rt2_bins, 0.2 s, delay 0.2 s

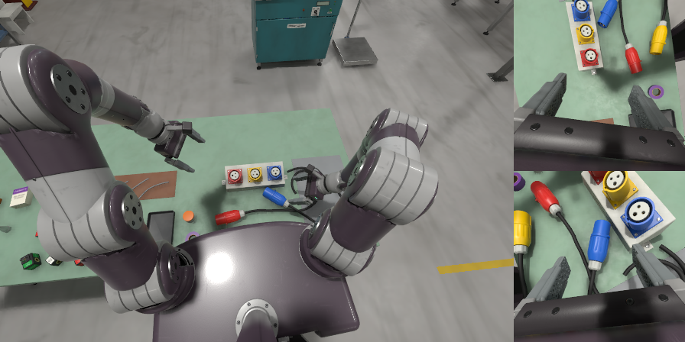R 316 -216 136, 28 61 -74, 91 -41 0, 94. L 407 124 341, 1 -42 -91, -90 40 -19, 94. Camera 7 -12 909, 48 -8 -88, -16 -99 0

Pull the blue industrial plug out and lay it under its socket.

1 128 128 128 128 128 128 0 128 128 128 128 128 128 0
